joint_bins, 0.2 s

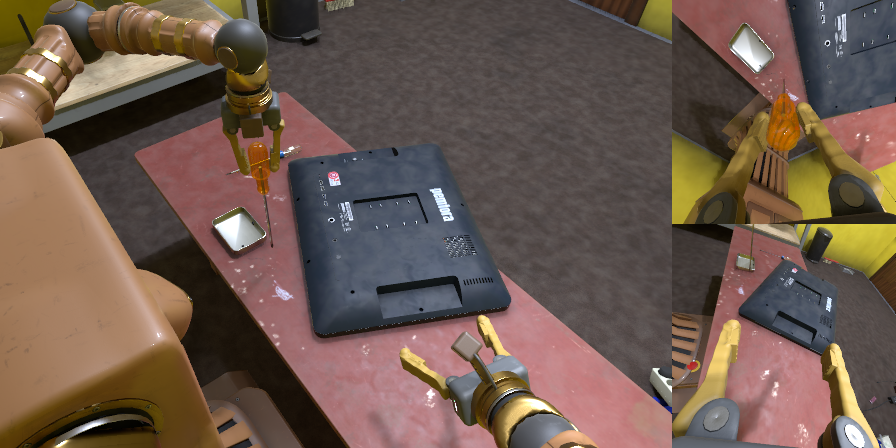R joints 130 42 8 115 58 -36 19, 434 -180 220, 27 84 -47, 96 -25 9, 100. L joints 93 56 96 119 94 96 125, 399 237 269, 0 0 -100, 88 -48 0, 31. Torso joints 69. Camera 111 -383 846, 39 55 -74, 81 -59 -1

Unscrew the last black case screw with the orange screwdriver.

128 128 128 128 128 128 128 255 128 107 128 111 126 128 102 56 128
